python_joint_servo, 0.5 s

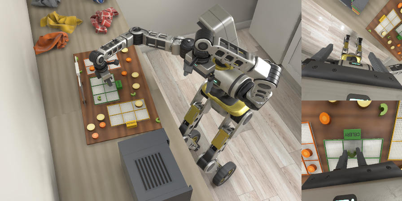R joints 88 65 -80 77 93 -108 26, 433 -436 58, -20 5 -98, 23 97 0, 26. L joints 159 14 -114 66 -28 115 -129, 330 88 430, 0 0 -100, 0 -100 0, 110. Torso joints 336. Base. Camera 997 606 1330, -40 -48 -78, -77 64 0
right.servo_j([1.533, 1.142, -1.405, 1.349, 1.622, -1.886, 0.460])
right.gripper.move(0.026)
left.servo_j([2.770, 0.252, -1.991, 1.148, -0.492, 2.012, -2.248])
left.gripper.move(0.110)
torso.move(0.336)
base.move(0.000, 0.000, 0.000)

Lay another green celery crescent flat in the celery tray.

right.servo_j([1.481, 1.146, -1.412, 1.359, 1.614, -1.827, 0.469])
right.gripper.move(0.023)
left.servo_j([2.770, 0.253, -1.991, 1.150, -0.492, 2.012, -2.248])
